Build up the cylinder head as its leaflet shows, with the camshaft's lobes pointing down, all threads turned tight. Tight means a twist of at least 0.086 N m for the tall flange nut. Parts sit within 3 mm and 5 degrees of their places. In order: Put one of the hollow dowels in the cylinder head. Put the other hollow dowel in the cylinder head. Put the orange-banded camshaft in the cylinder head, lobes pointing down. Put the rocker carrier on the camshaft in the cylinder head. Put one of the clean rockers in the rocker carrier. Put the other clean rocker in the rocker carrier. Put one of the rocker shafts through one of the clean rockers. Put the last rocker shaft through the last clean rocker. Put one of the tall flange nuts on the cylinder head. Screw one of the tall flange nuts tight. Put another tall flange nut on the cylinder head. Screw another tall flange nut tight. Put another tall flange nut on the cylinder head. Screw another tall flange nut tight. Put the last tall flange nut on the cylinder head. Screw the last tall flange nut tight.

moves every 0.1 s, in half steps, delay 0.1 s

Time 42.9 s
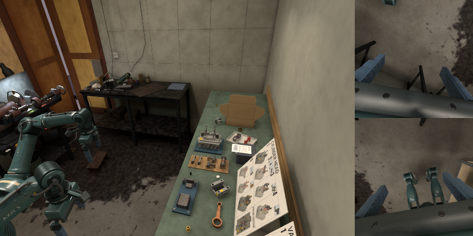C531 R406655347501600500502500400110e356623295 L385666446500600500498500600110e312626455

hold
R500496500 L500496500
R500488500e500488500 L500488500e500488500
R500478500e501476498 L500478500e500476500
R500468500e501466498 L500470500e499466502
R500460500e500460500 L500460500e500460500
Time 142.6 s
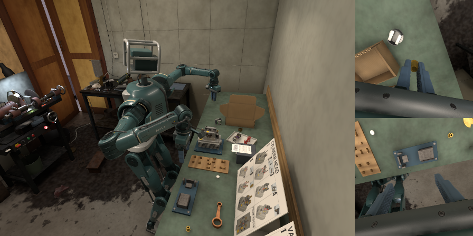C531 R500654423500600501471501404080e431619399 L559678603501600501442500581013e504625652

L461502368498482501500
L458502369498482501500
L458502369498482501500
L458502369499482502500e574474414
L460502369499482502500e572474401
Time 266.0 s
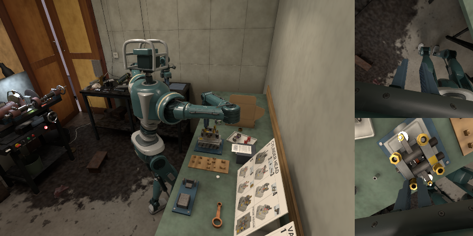C531 R538687533501600500426501433016e558624460 L469653632500600500544500410024e404620661

R502500501498524499500
hold
R500500500500492500500
R500500500500450500500
R500500500500404500500
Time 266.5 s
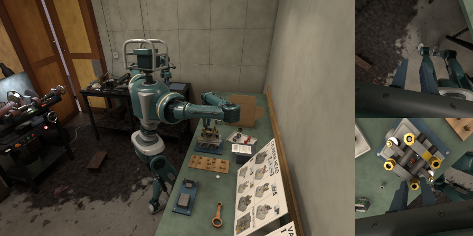C531 R539687533501600500430501428024e558624461 L469653632500600500544500410024e404620661

R500500500500386500500e499498502
R500500500500384500500
R500500500499382502500
R500500500499382502500e500498500
R500500500499382502500
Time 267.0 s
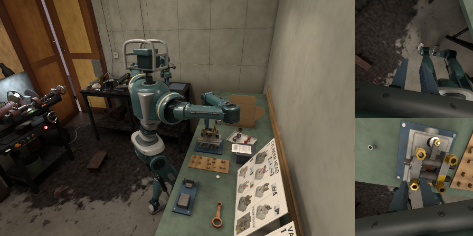C531 R539687533501600500533500406024e558624461 L469653632500600500545500410024e404620661

R500500500500384500500
R500500500500384500500
R500500500500382500500e499496502
R500500500499382502500
R500500500499382502500
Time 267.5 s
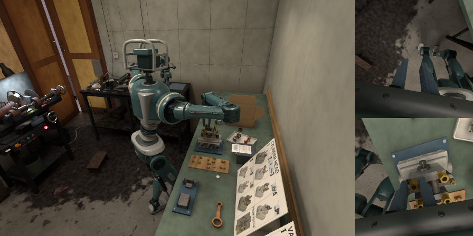C531 R539687533501600500600499500024e558624461 L469653632500600500544500410024e404620661

R500500500500382500500
R501500498500384500500e499498502
R500500500500384500500
R500500500500382500500
R500500500499382502500e499500502
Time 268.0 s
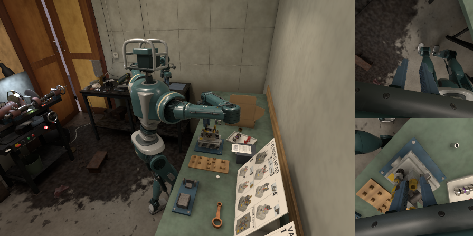C531 R539687533501600500553499585024e558625461 L469653632500600500544500410024e404620661

R500500500499382502500
R500500500500382500500
R500500500500384500500e500496500
R500500500500382500500
R500498500500382500500
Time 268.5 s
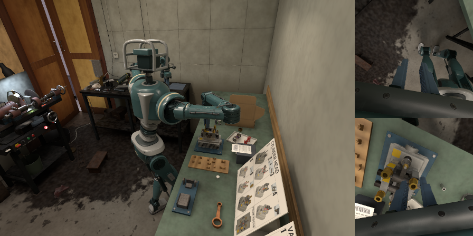C531 R539687533502600500447501585024e558624461 L469653632500600500544500410024e404621661

R500500500499382502500e500498500
R500500500499392502476
R500500500500434500500
R500500500500476500500
R500500500
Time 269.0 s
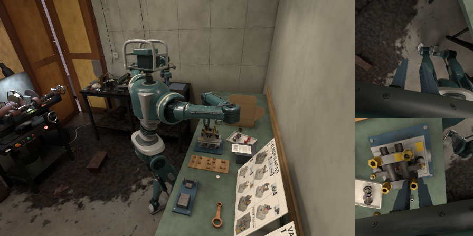C531 R538687533501600500403501525013e558624461 L469653632500600500544500410024e404620661

hold
hold
R500500500500550500500
R500500500500600500500
R500500500500616500500e499496502
R500500500501618498500
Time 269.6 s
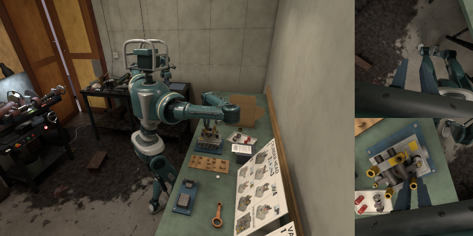C531 R539687533501600500434501575013e558624461 L469653632500600500544500410024e404620661

R500500500501616498500
R500500500501618498500e499500502
R499500502501618498500
R499500502501618498500
R499500502501616498500e500496500
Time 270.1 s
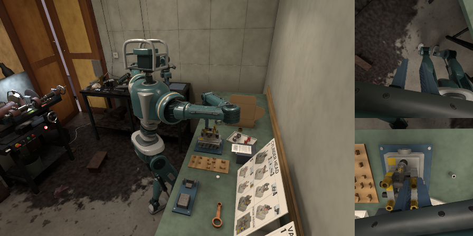C531 R539687533501600500529500596013e558625460 L469653632500600500544500410024e404620661

R499500502501616498500
R499500502498618499500
R499500504500618500500e501496502
R499500504501618498500
R501500504501618498500
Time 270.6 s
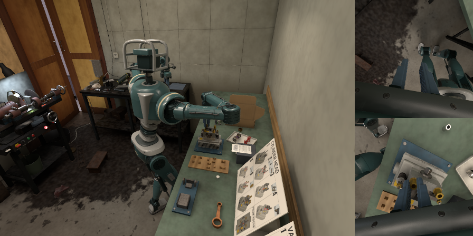C531 R538687532501600500600499504013e558624460 L469653632500600500545500410024e404621661

R501500504501616498500
R501500504501616498500e501496502
R501500504501618498500
R503500503501618498500
R503500503501618498500e500496500
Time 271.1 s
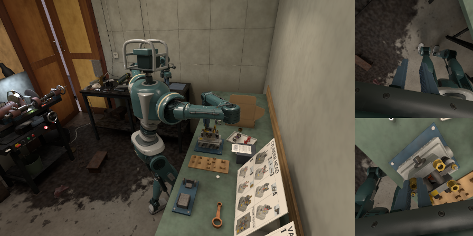C531 R538687532501600500557500418013e558625460 L469653632500600500544500410024e404620661

R503500503501618498500
R503500503499618498500
R503500503499618498500
R504500501499616498500e501496502
R504500501499610498511
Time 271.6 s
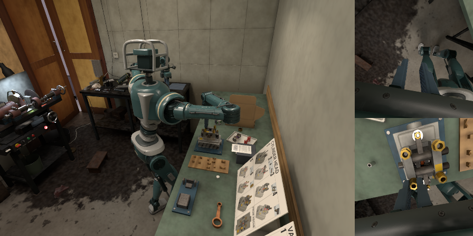C531 R538687533500600500450500413013e558624461 L469653632500600500544500410024e404620661

R502500501499568498500
R502500501501522498500
hold
R500500500500492500500
R498500499498450501500
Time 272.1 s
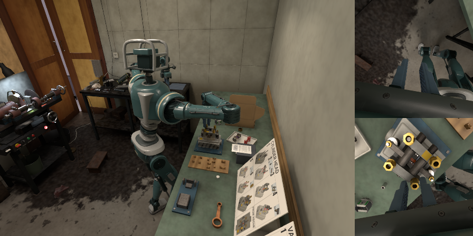C531 R539687533501600501420502440024e558624461 L469653632500600500544500410024e404620661

R500500500498406501500e502494501
R500500500500386500500
R500500500500382500500
R500500500500382500500
R500500500499384502500e501500498
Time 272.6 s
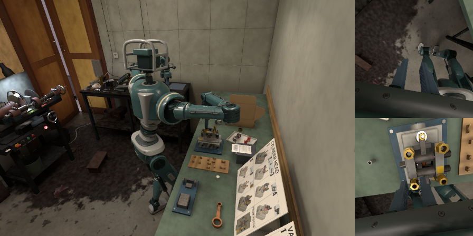C531 R539687533502600500511500401024e558625461 L469653632500600500545500410024e404621661

R501500498499384502500
R500500500500382500500e499494502
R500500500500382500500
R500500500499382502500
R500500500499384502500
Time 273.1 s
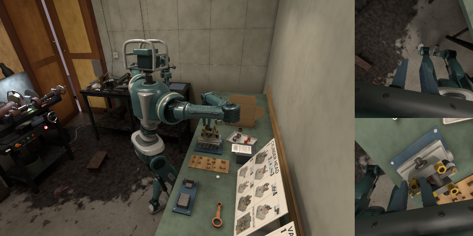C531 R539687533501600500594499467024e558624461 L469653632500600500544500410024e404620661

R500500500500382500500e500498500
R500500500500382500500
R500500500500382500500
R500500500499384502500e501496498
R500500500499382502500
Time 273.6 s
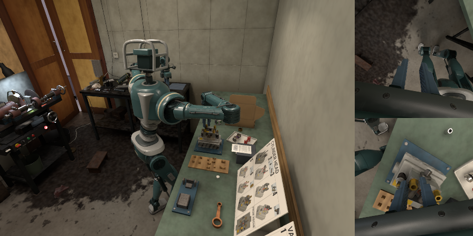C531 R538687533501600500578499562024e558624461 L469653632500600500545500410024e404620661

R500500500500382500500
R500500500500384500500
R500500500500384500500e500498500
R500500500500382500500
R500500500500382500500
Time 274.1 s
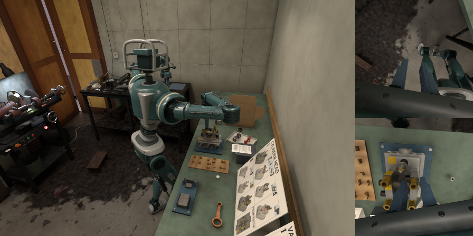C531 R539687533501600500467500594024e558624461 L469653632500600500544500410024e404621661

R500500500499382502500e500498500
R500500500499382502500
R500500500500390500476
R500500500500434500500
R500500500500478500500
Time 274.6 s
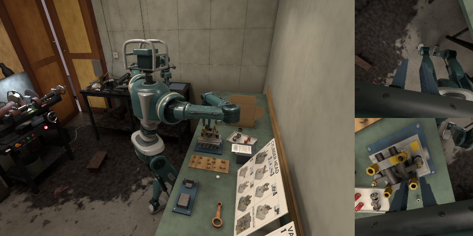C531 R538687533502600500404501529018e558625461 L469653632500600500544500410024e404620661

hold
R500500500500500500500
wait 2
R500500500500550500500
R500500500500600500500e499494502
R500500500500616500500
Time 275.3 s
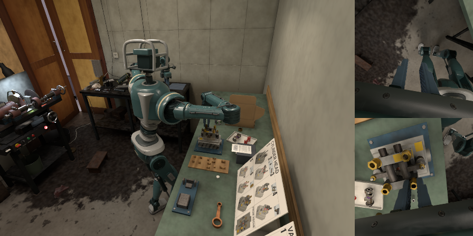C531 R539687533501600500413501550013e558624461 L469653632500600500544500410024e404620661

R500502500501616498500
R500502500501618498500
R500502500501618498500e499498502
R499502502501618498500
R499502502501618498500
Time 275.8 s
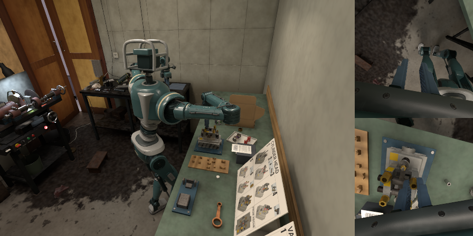C531 R539687533501600500507500600013e558625460 L469653632500600500544500410024e404620661

R499500502501616498500e500496500
R499500502501616498500
R499500502501618498500
R499500502500618500500
R499500504500618500500e501494502
